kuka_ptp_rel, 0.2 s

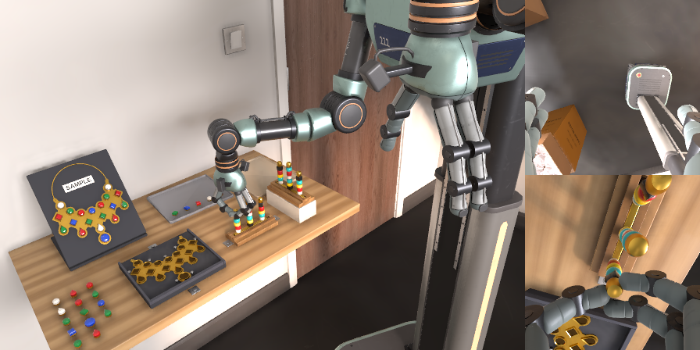R joints 9 -5 86 -5 -95 -133, 470 -205 79, 0 0 -100, -69 72 0, 0, tips 0 -11 129, 12 14 131, -12 -1 127. L joints 16 99 129 -73 97 -52, 349 385 495, 0 0 -100, 0 -100 0, 126, tips 0 75 145, 12 -74 147, -12 -74 147. Torso joints 896. Base. Camera 630 745 739, -22 -84 -49, -95 29 -8

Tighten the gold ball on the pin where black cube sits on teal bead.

R: PTP_REL {A1 -0.03, A2 0.12, A3 -0.13, A4 0.08, A5 0.06, A6 7.57}
R: GRIP(0.0)
R: SET_thumb({thumb_x 0.0, thumb_y 3.1, thumb_z -1.9})
R: SET_index({index_x 0.0, index_y -2.0, index_z -1.9})
R: SET_middle({middle_x 0.0, middle_y -1.2, middle_z -0.1})
L: PTP_REL {A1 -0.17, A2 0.32, A3 -0.01, A4 0.14, A5 -0.31, A6 -0.09}
